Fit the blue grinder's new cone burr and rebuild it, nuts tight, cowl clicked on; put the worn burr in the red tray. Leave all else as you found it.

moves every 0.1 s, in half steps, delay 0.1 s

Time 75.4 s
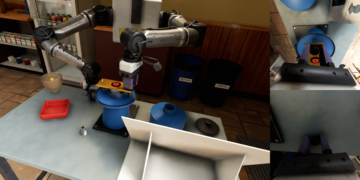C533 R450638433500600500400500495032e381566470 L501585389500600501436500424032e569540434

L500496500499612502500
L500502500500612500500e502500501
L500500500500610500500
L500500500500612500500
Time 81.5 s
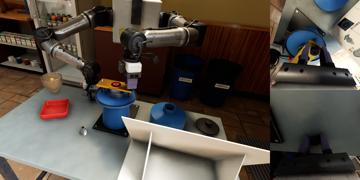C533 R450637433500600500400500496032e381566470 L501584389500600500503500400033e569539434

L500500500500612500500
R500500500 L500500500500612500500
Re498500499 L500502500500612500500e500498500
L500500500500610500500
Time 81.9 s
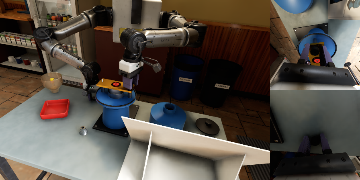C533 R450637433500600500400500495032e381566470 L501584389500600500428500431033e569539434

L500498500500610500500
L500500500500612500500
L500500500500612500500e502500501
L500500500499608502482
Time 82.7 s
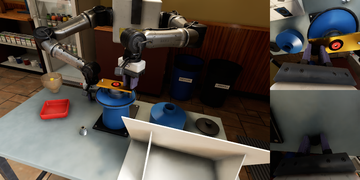C533 R450637433500600500400500495032e381565469 L501584389500600500423500564023e569539434

L503500499500474500500
L503500499500442500500
L502500501500416500500
L502500501500398500500e498494499
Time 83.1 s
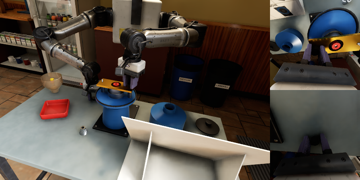C533 R450637433500600500400500496032e381565469 L501584389500600500409500542023e569540434

L500500500500388500500
L502500501500386500500
L500500500500388500500
L500500500500390500500e502496501
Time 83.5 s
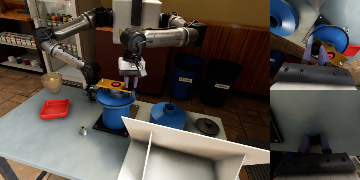C533 R450637433500600500400500495032e381566469 L501584389500600500408500462023e569540434

L500500500500388500500
L500500500500388500500
L500500500500388500500e502500501
Re501508503 L500500500500388500500
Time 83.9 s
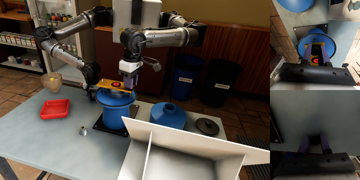C533 R450637433500600500400500496032e381565469 L501584389500600500465500406023e569539434

L500500500500388500500e502496501
L501500498500388500500
L501500498499388502500e502494501
L501500498499388502500
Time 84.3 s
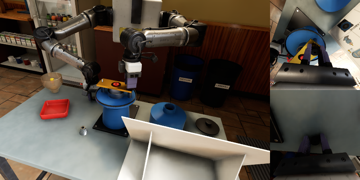C533 R450637433500600500400500495032e381566470 L501584389500600500546500411023e569538434

L501500498500388500500
L501500498500388500500
L501500498499388502500e504494500
L501500498499388502500
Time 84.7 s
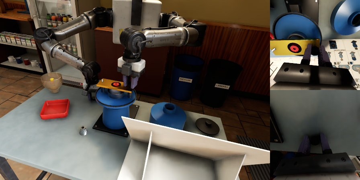C533 R450637433500600500400500496032e381566470 L501584389500600500597500474023e569538434

L501500498500388500500
L501500498500388500500e502500501
L501500498499388502500
L501500498500388500500e503496502
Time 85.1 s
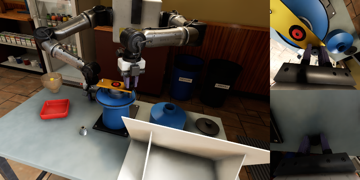C533 R450637433500600500400500496032e381565470 L501584389500600500584500554023e569538434

L501500498500388500500
L501498498500390500510
L501500498500406500509e502496501
L503500499498428499500
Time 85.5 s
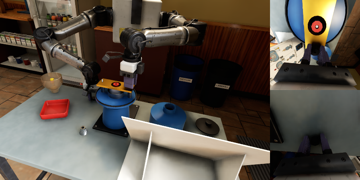C533 R450637433500600500400500496032e381566470 L500584389500600501518499598023e569537434

L503500499500460500500
L501500498500486500500
L500500500
hold
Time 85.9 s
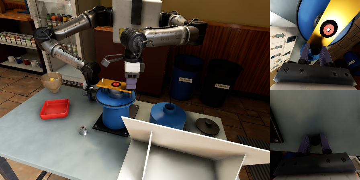C533 R450637433500600500400500496032e381566470 L501584388500600500492500600032e569537434

hold
hold
L500500500500528500500
L500500500500558500500
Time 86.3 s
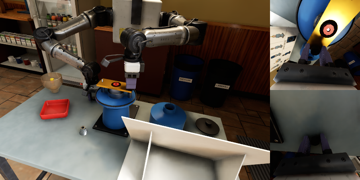C533 R450637433500600500400500496032e381566470 L501584389500600500501500600032e569537434

L500500500500584500500e502498501
L500500500500602500500
L500500500500610500500
L500500500500612500500e500502500
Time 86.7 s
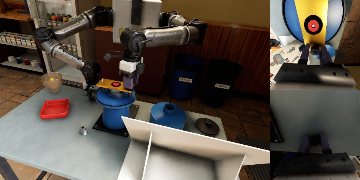C533 R450637433500600500400500496032e381566470 L501584388500600500565500576032e569538434

L500500500500612500500
L500500500500612500500
L500500500500612500500e500500500
L500500500500612500500
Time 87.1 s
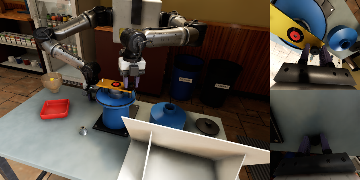C533 R450637433500600500400500495032e381566470 L501584389500600500600500502032e569538434

L500500500500612500500
L500500500500612500500e498500499
L498500499500612500500
L498500499500610500500
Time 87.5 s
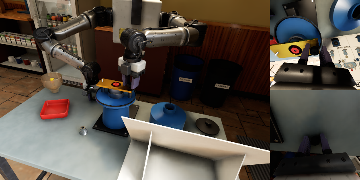C533 R450637433500600500400500496032e381566470 L501584388500600500569500427032e569538434

L499500502500612500500e498502499
L502500501498612499500
L501500498498610499500e502496501
L500500500500612500500
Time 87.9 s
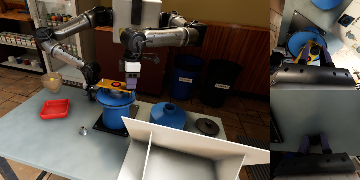C533 R450637433500600500400500496032e381566470 L501584388500600500493500400032e569539434

L500498500500612500500
L500500500500612500500
L500500500500612500500e502498501
L500500500500612500500
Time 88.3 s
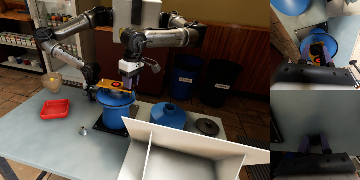C533 R450637433500600500400500496032e381566470 L501584389500600500421500439032e569539434

L500500500500612500500
Re498500499 L500502500500612500500e500500500
L499500502500612500500
L500498500500608500482
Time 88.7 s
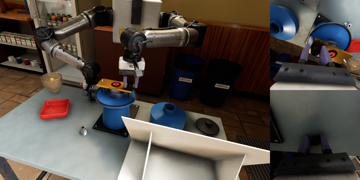C533 R450637433500600500400500495032e381566470 L501584389500600500402500517032e569539434

L500498500500592500500
L500500500500572500500e502498501
L500502500500540500500
L500500500500510500500
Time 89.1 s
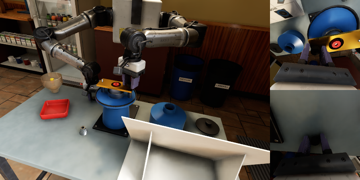C533 R450637433500600500400500496032e381565470 L501584389500600500424500565025e569539434

L501500498500474500500
L501500498500444500500
L501500498500416500500e502496501
L501500498500396500500
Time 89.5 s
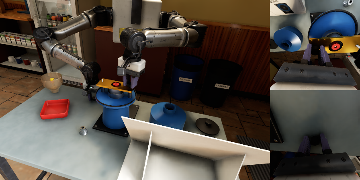C533 R450637433500600500400500495032e381566470 L501584389500600501406500533023e569539434

L501500498498390499500
L501500498500388500500e498496499
L501500498500388500500
L501500498500388500500
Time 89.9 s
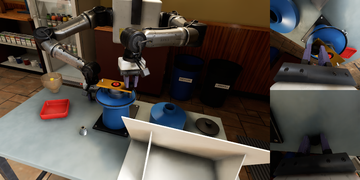C533 R450637433500600500400500495032e381566470 L501584389500600500412500453023e569539434

L501500498500388500500
L501500498500388500500e498494499
L501500498500388500500
L501500498500388500500
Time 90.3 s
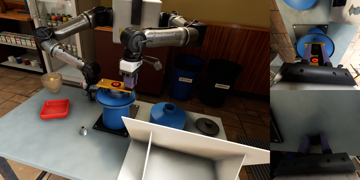C533 R450637433500600500400500496032e381566470 L501584389500600500476500403023e569538434

L501500498500388500500
L501500498500388500500e502498501
L501500498500388500500
L501500498500388500500e502496501
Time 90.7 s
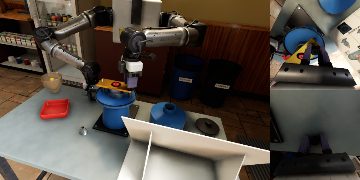C533 R450637433500600500400500496032e381565470 L501584389500600500556500417023e569538434

Re500504500 L501500498500388500500
L501500498502388501500e502498501
L501500498502388501500
L501500498500388500500e499492502
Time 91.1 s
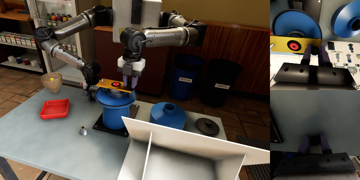C533 R450637433500600500400500496032e381565470 L501584389500600500599500485023e569538434

L501500498500388500500
L501500498500388500500
L501500498500388500500e500492500
L501500498500388500500
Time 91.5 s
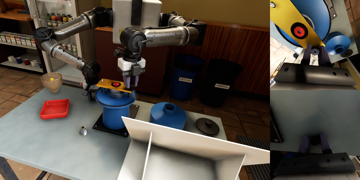C533 R450637433500600500400500496032e381566470 L501584389500600500577500563023e569537434

L501500498500388500500
L501500498500392500510
L501500498500408500509
L501500498500428500500
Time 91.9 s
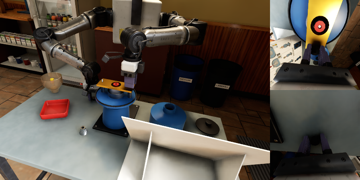C533 R450637433500600500400500496032e381566470 L501584389500600500511500599023e569537434

L501500498500458500500e498494499
hold
hold
hold
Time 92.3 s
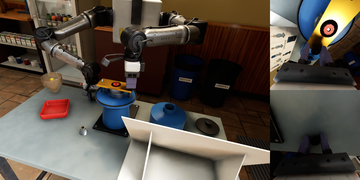C533 R450637433500600500400500496032e381566470 L501584388500600500493500600032e569537434

hold
hold
hold
L500500500500528500500
L499500502500558500500
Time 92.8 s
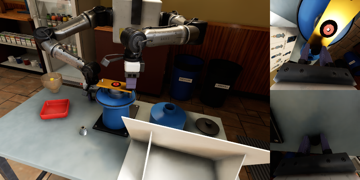C533 R450637433500600500400500496032e381566470 L501584388500600500495500600032e569537434

L499500502500584500500
L500500500500602500500e502500501
L501502498500610500500
L501500498500612500500
